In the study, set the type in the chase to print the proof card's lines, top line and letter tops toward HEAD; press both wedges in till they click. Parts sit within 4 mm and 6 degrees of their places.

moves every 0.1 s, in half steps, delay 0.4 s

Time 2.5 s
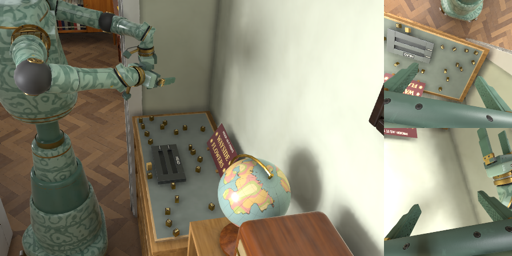C535 R476645557547522585413496549110e402612459 L459687605500600501469499595110e411641657

R399510529490438467500e515548505
R403528517482438469500e520546511
R412544507476440470500e524544514
R427558498470446471500e530540520
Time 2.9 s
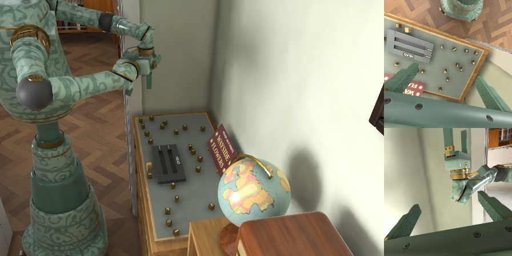C535 R457639567510510599402520508110e403622459 L459687605500600501469499595110e411641657

R443566489463450473500e534536522
R459568482459456473500
R477568476454462473500
R493566472452468473500
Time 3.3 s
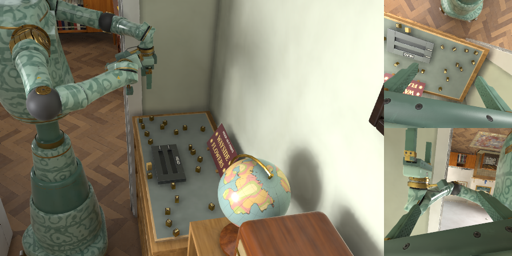C535 R438647569472528592415539463110e408631461 L459687605500600501469499595110e411642657

R509558467452476473500
R520548467453484474500
R529538470453490474500
R536528470454496473500
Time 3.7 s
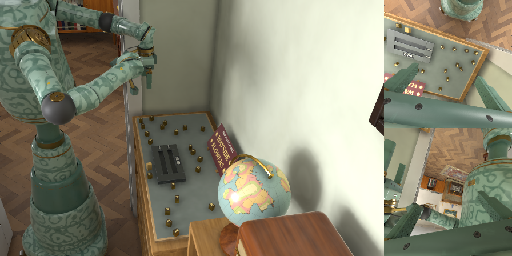C535 R433662564458560568439536430110e415637467 L459687605500600501469499595110e411642657

R539518472458500476500e534500531
R542510476461504476500e532504532
R540502481465506476500e531496530
R538496482469508479500e528488525
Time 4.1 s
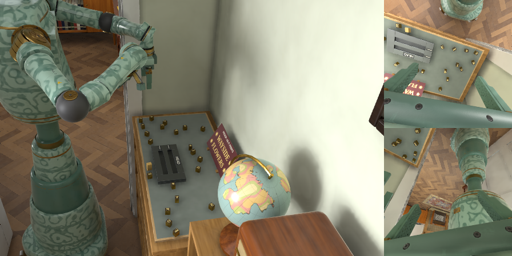C535 R438670558467586540451520415110e423637473 L459687605500600501469499595110e411642657

R533492485475510480500e523492524
R529488490478510483500e520492518
R525488492482510485500e517490518
R522488494486510487500e515492517
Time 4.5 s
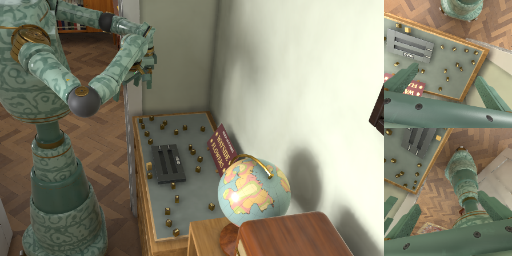C535 R447671554483597517449506414110e429636479 L459687605500600501469499595110e411642657

R516490495489508488500
R510492497492506491500
R506494499496504493500
R504496500
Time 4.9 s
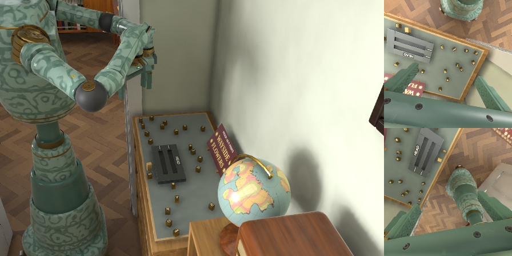C535 R453669552495600504443501418110e433634483 L459687605500600501469499595110e411641657

hold
hold
hold
hold
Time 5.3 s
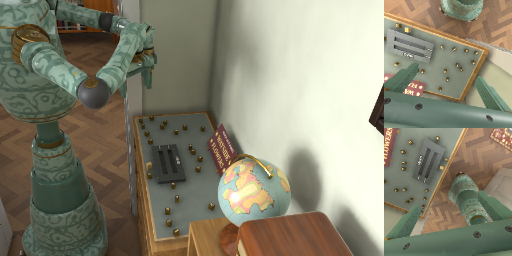C535 R455668551500600500441500420110e434633484 L459687605500600501469499595110e411641657

hold
R497498499
hold
hold
R498500501
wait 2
B500497500
B501492501
B503485501
B504478501
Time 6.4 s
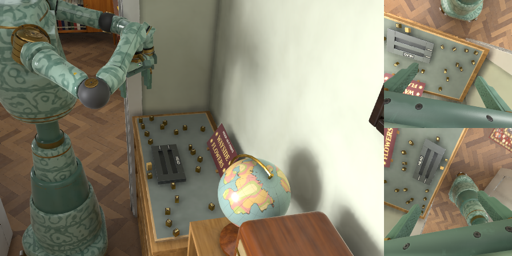C535 R455668551500600501441500419110e434633484 L459687605500600501469499595110e411641657

B505470502
B506464502
B507459503
B508455503
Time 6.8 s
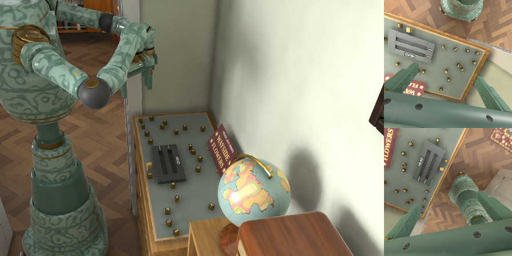C535 R456668548500600500441500419110e437633479 L461686602500600500469500595110e413641652

B509451503
B510448503
B510446503
B510444504
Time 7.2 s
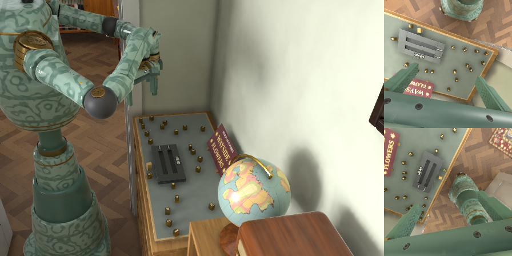C535 R464668534500600500441500419110e446633464 L468687588500600501468499595110e421641638

B509444504
B509446504
B509447503
B509449503
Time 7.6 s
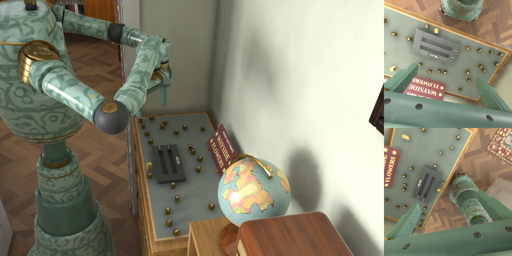C535 R475668515500600500442500418110e458633445 L479687569500600501468499595110e431641618

B509452503
B508457503
B506463502
B505469502
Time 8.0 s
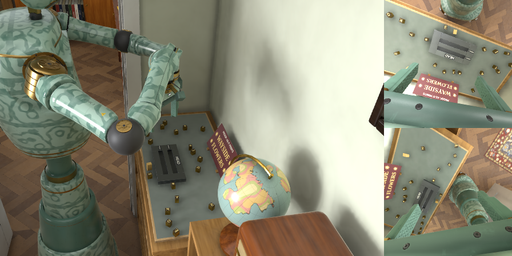C535 R487668496500600501443500418110e470633426 L489687550500600501467499594110e441641599

B504475501
B503481501
B502488501
hold
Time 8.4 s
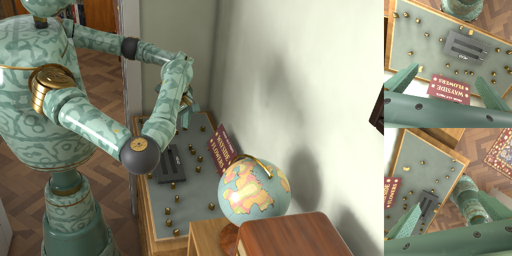C535 R496668481500600501444500417110e478633412 L498687535500600501466499594110e449641585

hold
hold
hold
hold
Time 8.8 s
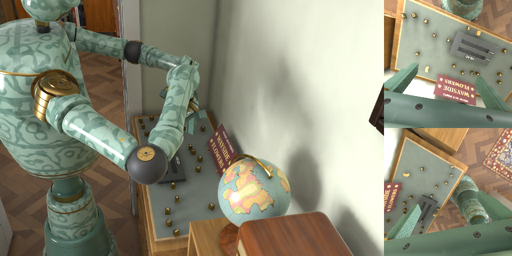C535 R500668475500600501444501417110e481633407 L502687529500600501466499594110e451641580

hold
hold
hold
hold
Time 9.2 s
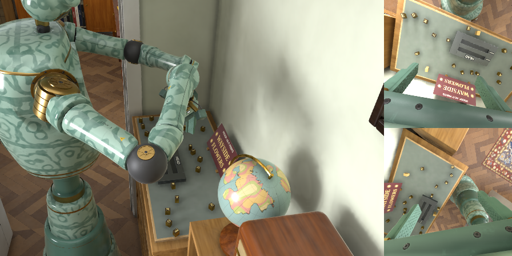C535 R499668476500600500444500417110e481633408 L501687530500600501466499594110e451641580

R500502500
R500504500
R498508501e502506499 Le503502501
R497512499e501508497 L498498501e504504502
